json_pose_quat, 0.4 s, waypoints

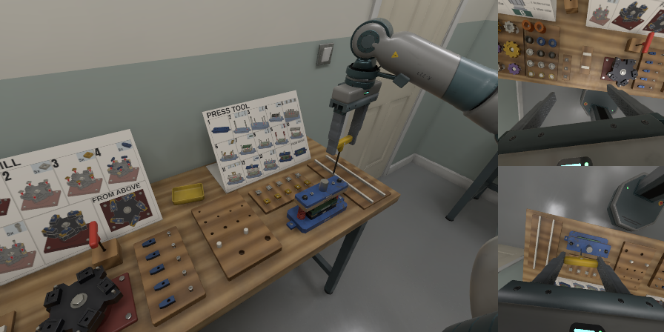R 530 -484 1079, 0 0 -100, -22 98 0, 77. L 391 401 1125, 0 0 -100, 41 -91 0, 128. Base. Camera 134 -34 1417, 73 -31 -61, -39 -92 0
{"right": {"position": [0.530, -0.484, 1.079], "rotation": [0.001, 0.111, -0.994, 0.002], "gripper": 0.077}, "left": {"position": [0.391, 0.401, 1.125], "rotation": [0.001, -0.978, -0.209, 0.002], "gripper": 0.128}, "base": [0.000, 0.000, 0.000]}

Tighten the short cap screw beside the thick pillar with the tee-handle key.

{"right": {"position": [0.528, -0.464, 1.090], "rotation": [0.003, 0.496, -0.868, -0.001], "gripper": 0.067}, "left": {"position": [0.391, 0.401, 1.126], "rotation": [-0.001, -0.978, -0.209, 0.003]}, "base": [0.000, 0.000, -0.001]}
